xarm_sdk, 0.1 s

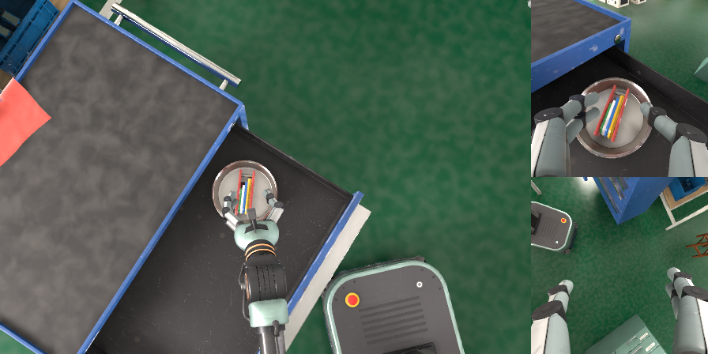R 654 -250 1162, 12 34 -93, 92 30 23, 126, tips 0 -75 146, 12 74 147, -12 74 147. L 504 372 944, 76 -2 -65, -5 -100 -3, 56, tips 0 38 145, 12 -36 146, -12 -36 146. Camera 402 355 2117, 12 -2 -99, -22 -98 -1
right.set_servo_cartesian([653.6, -250.4, 1161.9, 166.1, -16.1, 112.0])
right.set_gripper_position(850)
right.move_thumb(0.0, -74.9, 145.6)
right.move_index(11.5, 73.6, 146.7)
right.move_middle(-11.5, 73.6, 146.7)
left.set_servo_cartesian([503.8, 372.3, 944.0, -177.6, -49.3, -4.7])
left.set_gripper_position(379)
left.move_thumb(0.0, 37.6, 145.3)
left.move_index(11.5, -35.8, 146.4)
left.move_middle(-11.5, -35.6, 146.4)

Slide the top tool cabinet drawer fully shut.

right.set_servo_cartesian([652.9, -250.7, 1162.2, 166.0, -16.1, 112.1])
left.set_servo_cartesian([473.1, 340.4, 969.1, -173.1, -50.0, -13.7])
left.move_thumb(0.0, 37.3, 145.2)
left.move_index(11.5, -35.9, 146.3)
left.move_middle(-11.5, -36.0, 146.4)
